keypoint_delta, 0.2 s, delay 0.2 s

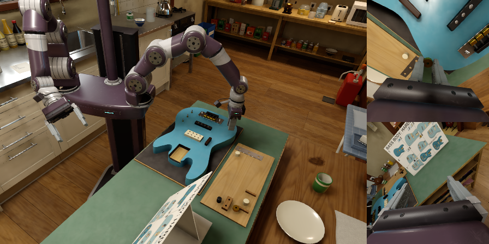R -376 595 678, 61 49 -62, -79 37 -49, 94. L 274 711 900, 1 100 0, 2 0 100, 24. Base. Camera 1684, 4 61 79, 100 -6 0

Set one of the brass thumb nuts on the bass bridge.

R500500500500500500500500500 L487494557488501492510501509 B500500500
